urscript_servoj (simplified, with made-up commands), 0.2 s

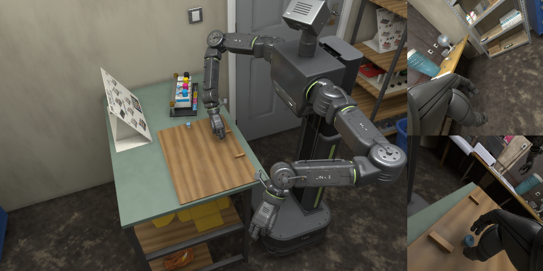R joints 85 57 -124 115 103 -27 -52, 370 -153 43, 0 0 -100, 0 100 0, 32, tips 13 17 105, 20 61 105, 5 61 105, -8 34 56, -18 33 50. L joints 98 90 -100 111 57 -68 62, 472 488 230, 0 0 -100, -82 -57 0, 39, tips 13 -13 105, 20 -65 106, 6 -65 105, -9 -34 56, -18 -33 50. Torso joints 759. Base. Camera 733 930 1127, -18 -70 -69, -95 31 -7
right: servoj([1.4854, 1.0012, -2.1690, 2.0071, 1.8019, -0.4666, -0.9082])
right: rq_move(154)
right: set_thumb([0.013, 0.017, 0.105])
right: set_index([0.020, 0.061, 0.105])
right: set_middle([0.005, 0.061, 0.105])
right: set_ring([-0.008, 0.034, 0.056])
right: set_little([-0.018, 0.033, 0.050])
left: servoj([1.7023, 1.5699, -1.7386, 1.9292, 0.9936, -1.1898, 1.0834])
left: rq_move(131)
left: set_thumb([0.013, -0.013, 0.105])
left: set_index([0.020, -0.065, 0.106])
left: set_middle([0.006, -0.065, 0.105])
left: set_ring([-0.009, -0.034, 0.056])
left: set_little([-0.018, -0.033, 0.050])
set_torso([0.759])
set_base([0.000, 0.000, 0.0000])

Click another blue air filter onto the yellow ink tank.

right: servoj([1.4613, 0.9909, -2.1671, 1.9885, 1.7995, -0.4520, -0.9216])
right: rq_move(180)
right: set_thumb([0.013, 0.021, 0.105])
right: set_index([0.020, 0.056, 0.105])
right: set_middle([0.005, 0.056, 0.105])
right: set_little([-0.017, 0.032, 0.050])
left: rq_move(130)
left: set_middle([0.006, -0.066, 0.105])
left: set_ring([-0.009, -0.033, 0.056])
left: set_little([-0.018, -0.033, 0.049])
set_base([0.000, 0.000, 0.0002])
